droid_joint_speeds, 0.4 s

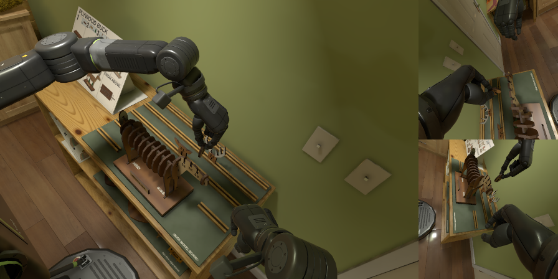R joints 77 85 -60 110 113 -74 -29, 375 -352 1156, 0 0 -100, 58 82 0, 5, tips 15 32 125, 16 61 125, 6 44 74, -10 41 66, -21 39 60. L joints 97 1 -74 68 93 -74 0, 478 -145 1201, -4 4 -100, -36 93 5, 0, tips 15 -40 124, 16 -56 126, 6 -44 64, -10 -41 58, -22 -40 53. Torso joints 381. Base. Camera 145 -382 1703, 54 36 -76, 68 -72 14

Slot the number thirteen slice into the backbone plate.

[0.02, -0.01, 0.01, -0.01, 0.00, -0.03, 0.02, 0.94, 0.000, 0.000, 0.000, 0.000, 0.000, 0.000, 0.000, 0.000, 0.000, 0.000, 0.000, 0.000, 0.000, 0.000, 0.000, 0.14, -0.09, -0.03, -0.03, 0.39, 0.04, -0.49, 1.00, 0.000, 0.000, 0.000, 0.000, 0.000, 0.000, 0.000, 0.000, 0.000, 0.000, 0.000, 0.000, 0.000, 0.000, 0.000, -0.009, 0.000, 0.000, 0.000]
